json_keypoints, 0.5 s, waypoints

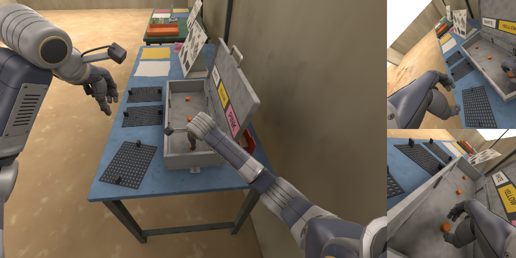R 590 -74 50, 0 0 -100, 100 -4 0, 32, tips 15 23 124, 24 70 126, 6 70 125, -10 41 66, -22 39 59. L 532 167 323, 0 0 -100, -100 0 0, 40, tips 15 -19 125, 24 -74 126, 6 -74 125, -10 -40 66, -21 -39 60. Base. Head -8 45. Camera 115 -11 617, 70 -10 -71, -14 -99 0
{"right": {"points": [589.7, -74.1, 170.2, 563.9, -72.6, 50.2, 615.9, -75.0, 50.3], "thumb": [14.8, 23.3, 124.1], "index": [23.6, 70.4, 125.6], "middle": [6.4, 70.2, 125.2], "ring": [-10.0, 40.6, 65.7], "little": [-21.7, 39.1, 59.3]}, "left": {"points": [531.9, 166.6, 443.1, 501.4, 166.5, 323.2, 561.6, 166.5, 323.0], "thumb": [14.7, -19.2, 124.5], "index": [23.8, -74.4, 125.7], "middle": [6.2, -74.2, 125.1], "ring": [-9.9, -40.5, 65.8], "little": [-21.5, -39.3, 59.9]}, "base": [0.0, 0.0, 0.000], "head": [-0.139, 0.786]}

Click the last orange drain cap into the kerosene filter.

{"right": {"points": [589.5, -74.2, 155.3, 563.5, -72.8, 35.3, 615.9, -75.1, 35.3], "thumb": [15.0, 23.1, 124.1], "index": [24.1, 70.6, 125.7], "middle": [6.9, 69.5, 125.2], "ring": [-10.0, 40.5, 65.3], "little": [-21.5, 39.1, 59.3]}, "left": {"points": [531.8, 166.4, 443.1, 501.3, 166.5, 323.2, 561.6, 166.4, 323.1], "thumb": [14.8, -18.4, 124.5], "little": [-21.3, -39.3, 60.0]}, "base": [0.1, 0.0, 0.000], "head": [-0.137, 0.786]}
